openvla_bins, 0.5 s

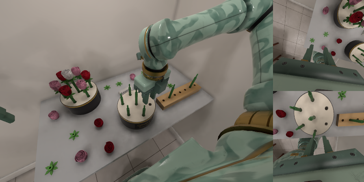R 48 28 385, -1 65 76, 78 -47 42, 28. L -337 76 242, -4 62 79, 81 -44 39, 34. Base. Camera 507, 0 -65 -76

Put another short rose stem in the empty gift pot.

202 85 160 128 128 128 64 128 128 128 128 128 128 80 128 128 128
